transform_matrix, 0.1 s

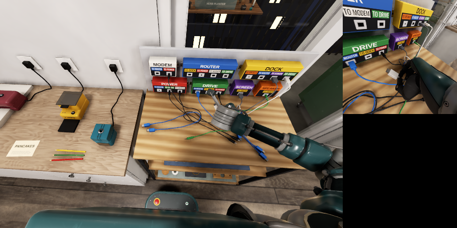R 511 -215 82, 34 18 -92, 52 -85 3, 0, tips 18 40 106, 19 55 108, 7 45 63, -10 43 56, -22 42 51. Base. Head 3 57. Camera 122 -1 665, 54 3 -84, 5 -100 0
matrix: 0.785 0.519 0.338 0.511 0.489 -0.855 0.176 -0.215 0.380 0.027 -0.924 0.082; gripper: 0.000; thumb: 0.018 0.040 0.106; index: 0.019 0.055 0.108; middle: 0.007 0.045 0.063; ring: -0.010 0.043 0.056; little: -0.022 0.042 0.051
base: 0.000 0.000 0.000
head: 0.050 1.001

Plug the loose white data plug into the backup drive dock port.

matrix: 0.856 0.370 0.362 0.520 0.351 -0.929 0.118 -0.206 0.379 0.026 -0.925 0.074; thumb: 0.019 0.047 0.102; index: 0.020 0.048 0.103; ring: -0.011 0.042 0.056; little: -0.021 0.041 0.051
head: 0.048 1.000
